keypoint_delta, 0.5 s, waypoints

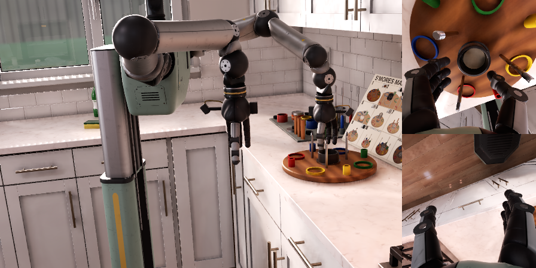R 74 381 1248, 0 100 0, 15 0 99, 126, tips 0 -75 145, 23 74 147, 0 74 147, -23 74 147. L 400 488 1610, 1 100 3, -48 3 -88, 71, tips 0 45 145, 23 -44 146, 0 -44 147, -23 -44 147. Base. Camera 573, -2 26 97, 100 7 0

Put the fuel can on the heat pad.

R500500501500499500500500500t500500500i500500500m500500500r500500500 L482474580569501489429500513t500501500i500499500m500499500r500499500 B500500500
